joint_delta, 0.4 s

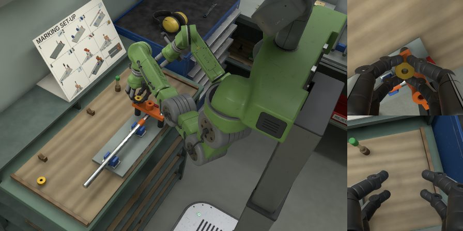R joints 10 -17 54 87 142 115 -129, 551 -283 181, 48 -8 -87, -17 -99 0, 52, tips 19 -34 146, 18 35 147, -18 34 146, -18 -34 146. L joints -31 17 60 23 138 122 -133, 536 -72 132, 0 0 -100, -53 -85 0, 3, tips 19 9 145, 18 -10 146, -18 -9 146, -18 8 146. Torso joints 813. Base. Camera -74 878 1315, 28 -60 -75, -86 -51 10

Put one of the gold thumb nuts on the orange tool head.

R500501500500500500500500t500500500i500500500m500500500r500500500 L499504534437519465130497t498489495i502518492m502515493r502483492 B500500500
